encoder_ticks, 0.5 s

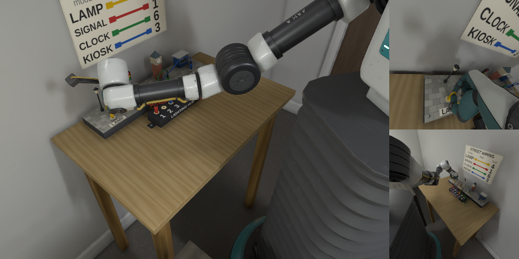R joints 46 7 40 -32 -75 93, 610 -411 60, 15 0 -99, 2 -100 1, 0, tips 18 39 107, 19 55 109, 7 45 63, -10 43 56, -22 42 51. Torso joints 389. Base. Camera 498 332 633, -16 -71 -69, -97 23 -1
2569,2131,2501,1679,1193,3103,0,18,39,107,19,55,109,7,45,63,-10,43,56,-22,42,51,389,0,0,2048

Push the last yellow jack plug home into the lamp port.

2571,2129,2452,1674,1229,3128,0,23,66,84,26,27,85,7,45,63,-10,43,56,-21,42,51,389,0,0,2048
